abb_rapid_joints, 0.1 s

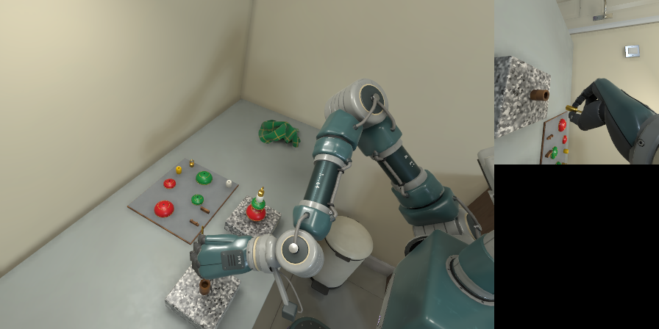R joints 124 2 -108 118 48 -71 60, 465 172 909, 67 -25 -70, 47 87 14, 2, tips 16 34 124, 16 58 125, 6 44 67, -10 41 60, -21 40 54. Torso joints 502. Camera 286 387 1429, 35 -66 -67, -81 -57 14
MoveAbsJ [124.0,1.9,-108.1,118.4,48.2,-70.9,60.1], vmax, fine, tool0;
g_MoveTo 1.5;
Set_thumb [15.9,34.5,123.6];
Set_index [15.8,57.8,125.4];
Set_middle [6.3,44.2,67.3];
Set_ring [-9.7,41.4,59.9];
Set_little [-21.3,40.0,54.0];
Set_torso [502.2];

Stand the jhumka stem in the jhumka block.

MoveAbsJ [125.6,-1.3,-108.2,120.0,45.5,-73.2,57.3], vmax, fine, tool0;
g_MoveTo 0.0;
Set_thumb [16.4,38.7,122.4];
Set_index [16.3,54.2,124.3];
Set_middle [6.2,44.0,67.6];
Set_ring [-9.9,40.9,60.6];
Set_little [-20.4,40.0,54.7];
Set_torso [501.0];
